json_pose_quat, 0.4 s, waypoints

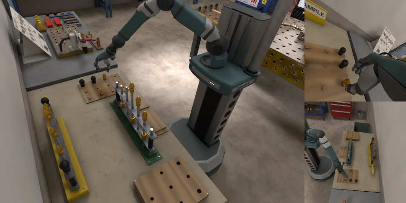R 532 -455 96, -1 1 -100, 70 -71 -1, 43, tips 15 18 125, 24 75 125, 7 76 125. Base. Camera 881 586 837, -43 -59 -69, -83 55 5
{"arm": {"position": [0.532, -0.455, 0.096], "rotation": [0.004, -0.925, -0.381, 0.001], "gripper": 0.043, "thumb": [0.015, 0.018, 0.125], "index": [0.024, 0.075, 0.125], "middle": [0.007, 0.076, 0.125]}, "base": [0.000, 0.000, 0.000]}

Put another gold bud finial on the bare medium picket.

{"arm": {"position": [0.528, -0.466, 0.084], "rotation": [0.002, -0.928, -0.373, 0.002]}}
